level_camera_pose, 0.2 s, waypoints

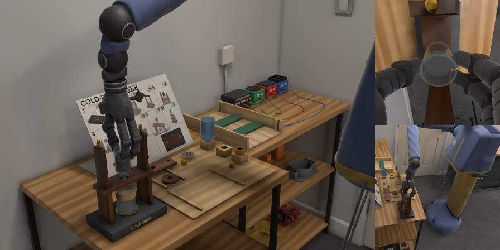R -197 552 1123, 0 100 1, 62 0 -79, 38, tips 0 -32 176, 15 30 178, -15 29 178. Camera 1560, -1 39 92, 100 2 0
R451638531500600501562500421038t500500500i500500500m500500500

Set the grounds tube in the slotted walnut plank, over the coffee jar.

R451640531500600501562501421024t500512497i500489497m500490497
